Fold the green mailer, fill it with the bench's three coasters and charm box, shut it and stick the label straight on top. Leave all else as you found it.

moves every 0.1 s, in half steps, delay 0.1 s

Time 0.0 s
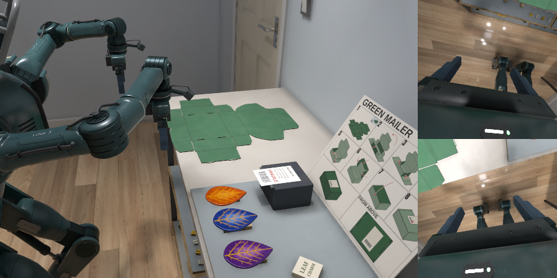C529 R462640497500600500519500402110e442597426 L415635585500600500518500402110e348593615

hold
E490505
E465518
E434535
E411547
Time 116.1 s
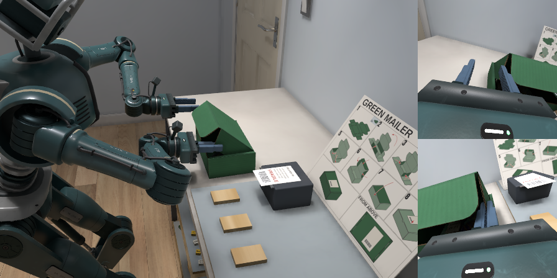C529 R506650502598510518518503402002e474626423 L486639561597509522522497402059e412607615

Re500502500 L524426492504506506540e492454506
L520452486506512512538
L516476480510518518500
L512492476512520522500
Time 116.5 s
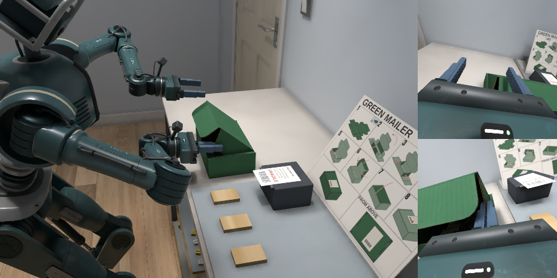C529 R506650502598510518518502402002e474626423 L491625558598515515515502401095e409597616

L510500474512522524500
L510504474512524524500
L510504474514524524500
L508504476514524524500
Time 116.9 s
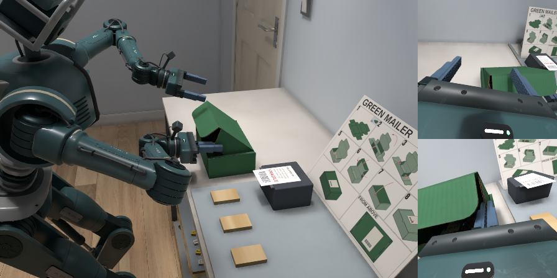C529 R506650502598510518518502402002e474626423 L493625553595532501496513401110e407591617

L506504474512524526500e500458492
L508504476512524526500e504454488
L508504476514524526500
L506504476514524526500
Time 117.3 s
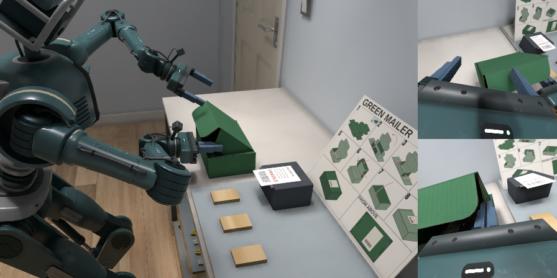C529 R506650502598510518518502402002e474626423 L495626547586550488475520405110e407582615

L504504476514524524500
L504504476514524524500
L504504476512524526500
L504504478512522526500
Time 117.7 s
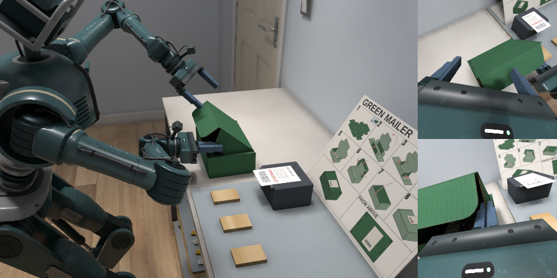C529 R506650502598510518518502402002e474626423 L496627542571567479454523414110e410573610

L504504478514524526500
L504502478514524524500
L502502478514524524500
L502504478512524526500
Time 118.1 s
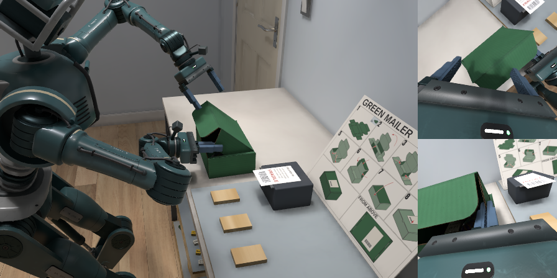C529 R506650502598510518518502402002e474626423 L498627537553581475436520426110e416567604

L502502478512524526500
L502502480514524526500
L502500478514524524500
L502500478512524524500
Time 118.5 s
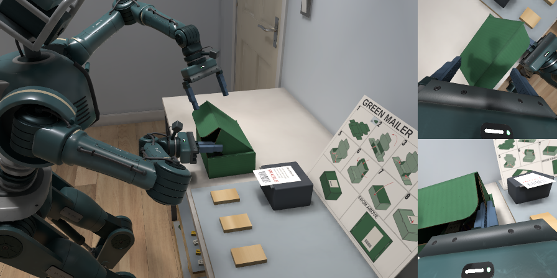C529 R506650502598510518518502402002e474626423 L498628532531592476420512441110e425566597

L502500480512524524500
L502500482514524524500
L502500484514522524500e538500446
L502500490508514514500e522498466
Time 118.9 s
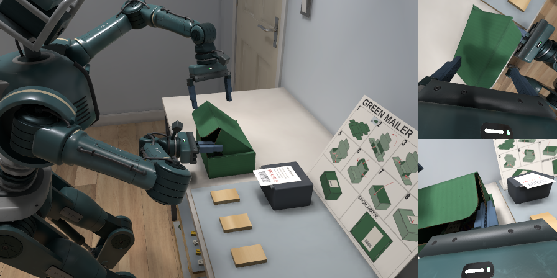C529 R506650502598510518518502402002e474626423 L499627528509598481409500458110e435568587

hold
hold
hold
hold
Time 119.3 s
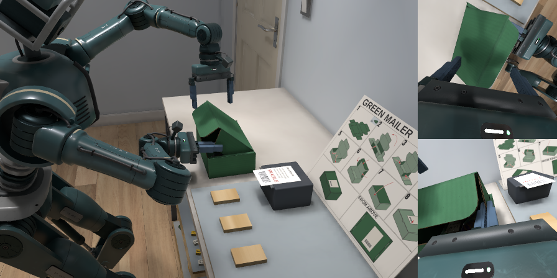C529 R506650502598510518518502402002e474626423 L499627527504598483408498462110e438568583

hold
hold
L502500502
hold
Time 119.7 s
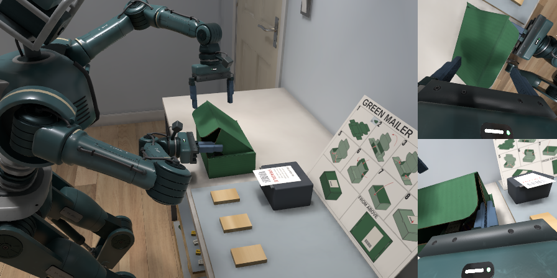C529 R506650502598510518518502402002e474626423 L499627527505598483408498462110e437567583

L500500500
hold
hold
L502516498504508510500
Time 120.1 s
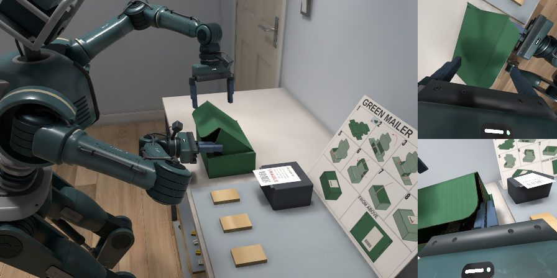C529 R506650502598510518518502402002e474626423 L499627527505598483408498462110e437568583

L506532496508516520500
L508538494508518522500
L506536496508518522500
L506534496508518522500
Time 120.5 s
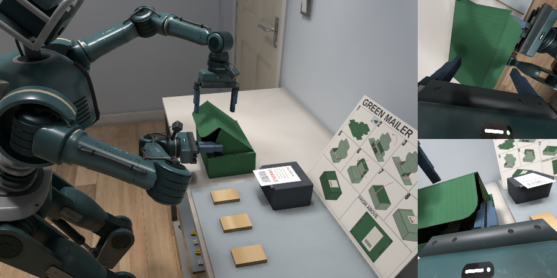C529 R506650502598510518518502402002e474626423 L500634527489599488405486472110e443572577

L506534494508516520500
L504534496506510514500
R500500500502500498522 L500532500504506506500
L500518500
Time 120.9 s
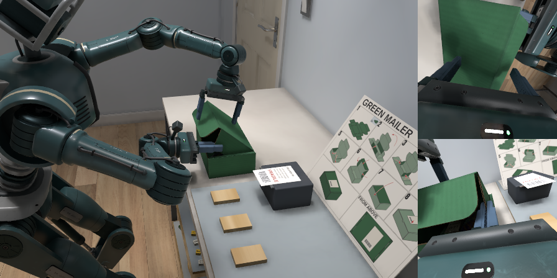C529 R506650502598510518518502402002e474626423 L501641526476597495405475481110e450580566

L500506500500500500500
hold
hold
L500502500
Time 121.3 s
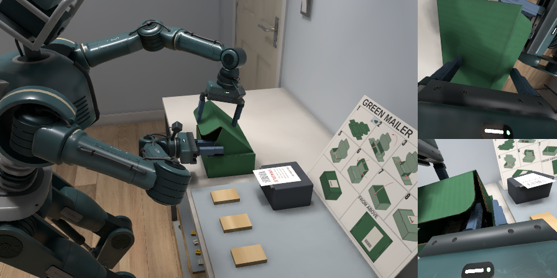C529 R506650502598509518518503402024e474626423 L501643526476597495405475481110e450581566

R494500500
R462496492
R434490480e498506498
R456482452498500500500e498490468 Le500494496
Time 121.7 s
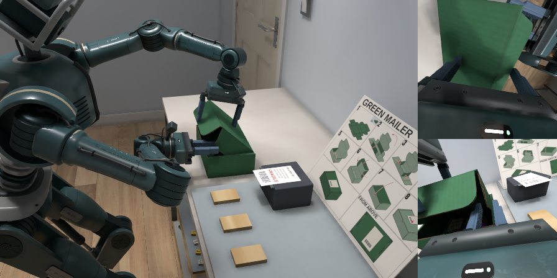C529 R501649500598509518518503402024e474627423 L502643526476597495405475481110e450581566

R496474430496500498506e496470430 L500502500500500500500
R516476432488500496500e494462428 L504508500502500490500
R522482450480498496500e494462442 L510514502504500480482
R522486462474496494500e496458454 L510516504504500476500
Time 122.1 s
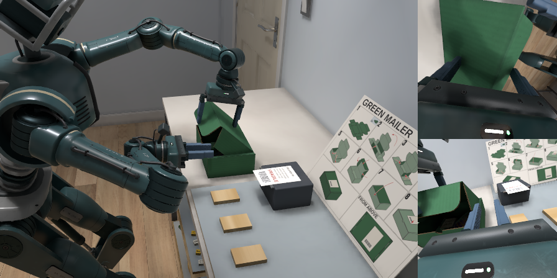C529 R499645487598508519519496402030e473622412 L502644526481598496404480481110e450580566

R524486466470494492500e492462460 L508514502504500476477
R524488468468494492500e490464460 L504514500504500476500
R522488470468494492500e490462462 L504514500504500478486
R522488470468494494500e488460462 L504512500504500484500
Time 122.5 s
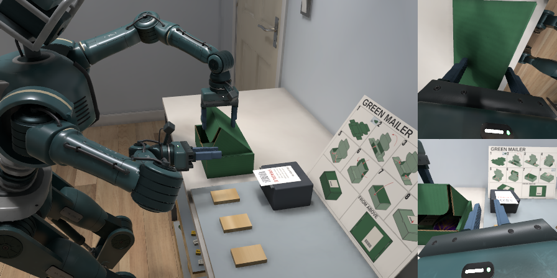C529 R504642480597507521522473406030e471614402 L504647526500600500402500480081e447576571

R522488470470496494500 L502512500502500488497
R514494482482498496500
L500506502500500498500
L500504502
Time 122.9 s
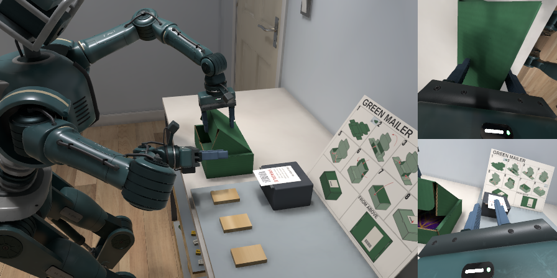C529 R508640475597507523524456413030e469607395 L504648526508600501402508481074e445574573

L500504502500500502497
L500504500500500502497
L500504500
hold
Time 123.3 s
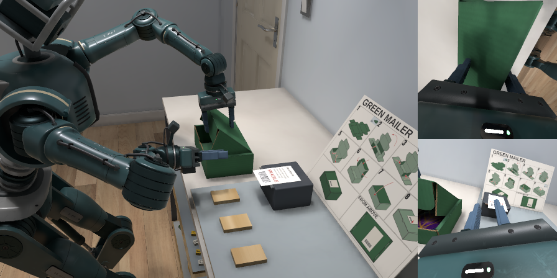C529 R508640475597507523523456413030e469607395 L504648526508600501402509481072e445574574

hold
R504500492486496496500 L494504500500500508500
R508500484470494494500 L490504500498500512503
R508500480466494492500 L488512500500500502500
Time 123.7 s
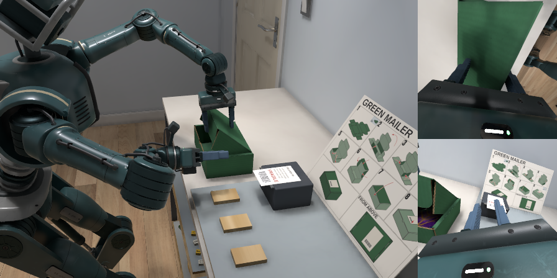C529 R509640474597507524524449417030e468606394 L504648526506600501402506481072e445574573

R506500482466494492500 L490520500502500490500
R508500482466494492500e482494474 L492522500504500486500
R510500482466494492500e478502470 L490522500504500488500
R510502484466496494500e484498478 L488522500
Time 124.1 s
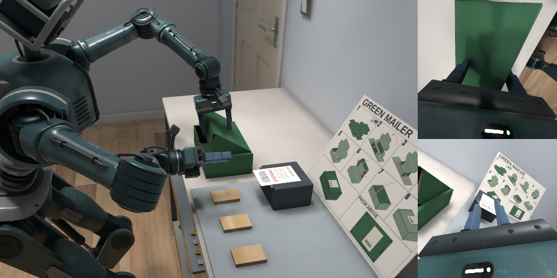C529 R510640470596507526523428434030e465603389 L502651526515599503403515481076e444573575

R512500488468500494500e492498490 L486520500500500504506
R516500494472504496500e504492502 L486518498498500514500
R520502498474508500500 L488518500496500522507
R524502504474512500500 L494514500494500530500
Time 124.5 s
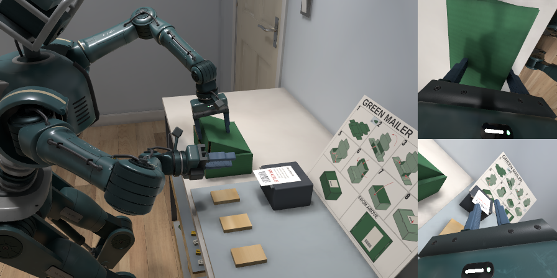C529 R513640468597509524520414453030e464603387 L499654526512599502403512481086e444573576

R528500510476516500500 L496510502494500532500e520528480
R532502514478520502500 L498510500496500528500
R534502518480524504500 L498512500498500522500
R534504522482528504500 L498520500498500514500
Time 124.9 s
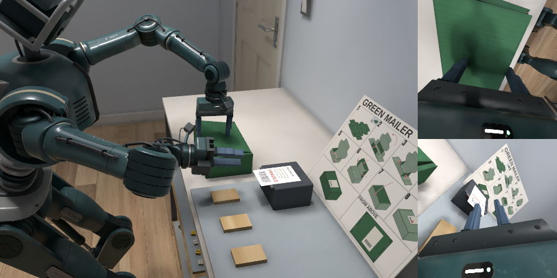C529 R520640470599513509515407467030e470601396 L499655526493600499402493481086e447579573

R536502526484530504500 L498526500
R538502528484532504500 L498524500
R536502526484532504500 L498506502
R534500526484530504500e518502586 L498480504
